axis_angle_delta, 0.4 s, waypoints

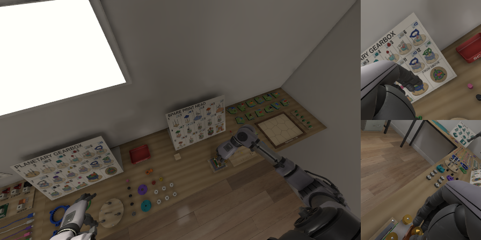R 294 -360 132, -1 0 -100, -12 99 0, 12, tips 15 34 125, 22 62 125, 5 60 126, -11 40 66, -27 38 59. L 369 320 220, 0 0 -100, -100 0 0, 96, tips 15 12 123, 26 -105 124, 5 -106 125, -16 -106 122, -40 -102 103. Base. Head -28 58. Camera 221 -32 910, 47 -25 -85, -47 -88 0

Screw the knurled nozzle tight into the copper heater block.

right position: 0.0 0.0 0.0; gripper: 0.0; thumb: 0.0 0.8 -0.2; index: 0.0 -0.3 -0.1; middle: 0.0 -0.5 -0.1; ring: 0.0 0.0 0.0; little: 0.0 0.0 -0.1
left position: 0.0 0.0 0.0
base: 0.0 0.0 0.0
